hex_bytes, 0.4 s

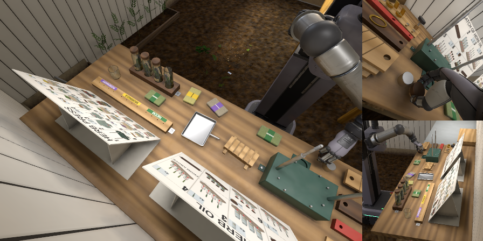R 523 616 195, 0 100 0, -77 0 -64, 28, tips 13 19 104, 21 59 105, 5 59 105, -9 34 52. Base. Camera 652, 0 87 49, 100 0 0

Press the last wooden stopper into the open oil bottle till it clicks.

56D8EC51A7FA7F682AD5B7EF79883980983781580783581A80080D7E0800800800
